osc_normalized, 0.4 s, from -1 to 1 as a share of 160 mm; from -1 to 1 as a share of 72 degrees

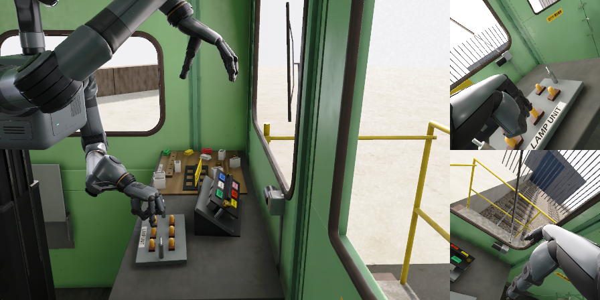R 558 -151 520, 0 0 -100, 100 0 0, 96, tips 17 -13 122, 29 106 123, 6 107 125, -18 107 121. L 381 -62 59, 32 -16 -93, -91 24 -35, 0, tips 24 -43 81, 23 -47 124, 6 -44 75, -13 -40 67. Base. Camera 655 -1095 639, -5 95 -31, 100 6 1

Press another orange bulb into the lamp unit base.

[-0.031, 0.010, 0.005, -0.001, -0.003, 0.000, -1.00, 0.000, 0.000, 0.000, 0.000, 0.000, 0.000, 0.000, 0.000, 0.000, 0.000, 0.000, 0.000, 0.002, 0.003, -0.036, 0.000, 0.000, 0.000, 1.00, 0.000, 0.000, 0.000, 0.000, -0.010, 0.001, 0.000, 0.000, 0.000, 0.000, 0.000, 0.000, 0.000, 0.000, 0.000]
